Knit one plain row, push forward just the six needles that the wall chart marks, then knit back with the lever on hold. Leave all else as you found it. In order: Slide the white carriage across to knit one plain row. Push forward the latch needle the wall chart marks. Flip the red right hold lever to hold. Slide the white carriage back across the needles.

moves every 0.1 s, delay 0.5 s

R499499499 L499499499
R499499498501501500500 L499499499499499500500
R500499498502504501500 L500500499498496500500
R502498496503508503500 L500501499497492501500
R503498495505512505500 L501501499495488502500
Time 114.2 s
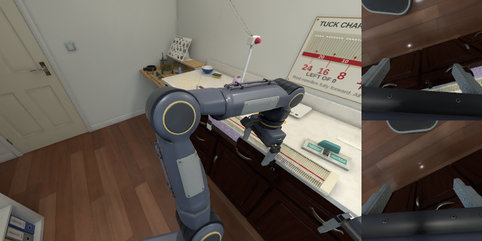C539 R596614261500600500481500598110e563540192 L568602333500600500481500598110e495539305 E579539

R504497494507515506500 L502502499493485502500
R504497494507516506500 L502502499492483502500
R504497494507517507500 L502502498492482502500
R503497494507517507500 L502501499492483502500
R504497494507517507500 L502501499492483502500
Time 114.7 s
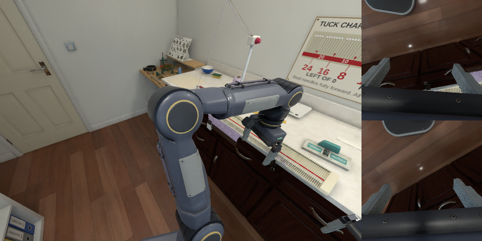C539 R597613260497600503489497599110e563540190 L568603333499600496473503596110e496539305 E579539

R505496494508517506500 L503502499492483502500
R505497494507517506500 L503502499492483502500
R505497494507517507500 L503502500492483503500
R505496494507517507500 L503502500492483503500
R505496494508517506500 L503501499492483502500
